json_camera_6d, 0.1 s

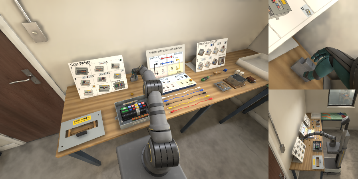R -1 -134 962, -8 52 85, -37 -81 46, 46, tips 13 10 104, 17 68 105, 3 68 105. Base. Camera 682, 0 -68 -74
{"arm": {"position": [-0.001, -0.134, 0.962], "rotation": [-0.927, 0.278, -0.253, -0.368, -0.807, 0.462], "gripper": 0.046, "thumb": [0.013, 0.010, 0.104], "index": [0.017, 0.068, 0.105], "middle": [0.003, 0.068, 0.105]}, "base": [0.000, 0.000, 0.000]}

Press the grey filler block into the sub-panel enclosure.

{"arm": {"position": [-0.001, -0.128, 0.969], "rotation": [-0.927, 0.277, -0.254, -0.368, -0.807, 0.463], "gripper": 0.046, "thumb": [0.013, 0.009, 0.104], "index": [0.017, 0.069, 0.105], "middle": [0.003, 0.069, 0.105]}, "base": [0.000, 0.000, 0.000]}
